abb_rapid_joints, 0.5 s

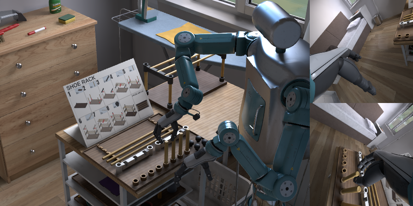R joints 92 23 -113 111 41 -74 104, 465 -62 148, 0 0 -100, 100 -1 0, 31, tips 15 24 124, 24 70 125, 7 70 126. L joints 22 28 3 128 28 -106 15, 444 311 234, 0 0 -100, -100 0 0, 96, tips 15 12 123, 21 -106 124, 4 -106 125. Torso joints 388. Base. Camera 811 1601 1362, -15 -84 -52, -98 17 0
T_ROB_R: MoveAbsJ [92.5,22.7,-112.8,110.8,41.0,-73.9,103.9], vmax, fine, tool0;
T_ROB_R: g_MoveTo 30.6;
T_ROB_R: Set_thumb [14.8,24.5,124.4];
T_ROB_R: Set_index [24.2,70.0,125.4];
T_ROB_R: Set_middle [6.8,70.0,125.7];
T_ROB_L: MoveAbsJ [22.4,27.7,3.2,127.6,28.5,-106.2,14.8], vmax, fine, tool0;
T_ROB_L: g_MoveTo 96.0;
T_ROB_L: Set_thumb [15.2,12.0,123.1];
T_ROB_L: Set_index [21.2,-105.7,124.2];
T_ROB_L: Set_middle [4.1,-106.2,125.3];
Set_torso [388.3];
Set_base [0.0,0.0,0.0];

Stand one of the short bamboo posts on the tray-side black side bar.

T_ROB_R: MoveAbsJ [89.6,22.1,-113.8,108.9,38.0,-72.8,104.7], vmax, fine, tool0;
T_ROB_R: g_MoveTo 10.9;
T_ROB_R: Set_thumb [14.9,33.9,124.4];
T_ROB_R: Set_index [24.2,59.6,125.5];
T_ROB_R: Set_middle [6.8,58.0,125.7];
Set_base [0.1,0.1,0.0];
